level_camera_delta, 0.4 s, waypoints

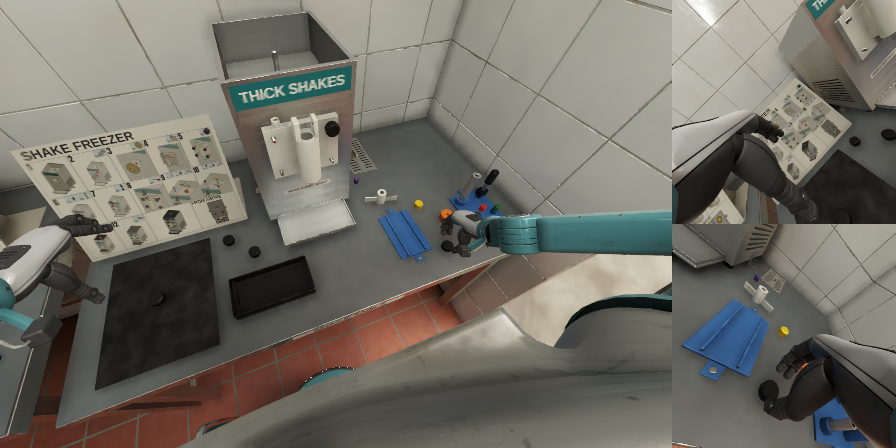R 312 580 348, 0 100 0, -9 0 100, 41, tips 15 19 124, 24 75 125, 7 75 125. L -393 375 184, -6 95 30, 18 31 -93, 96, tips 15 12 123, 21 -106 124, 4 -106 125. Base. Camera 1344, 0 82 57, 100 0 0

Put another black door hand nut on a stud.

R500523500500500500501t500500500i500500500m500500500
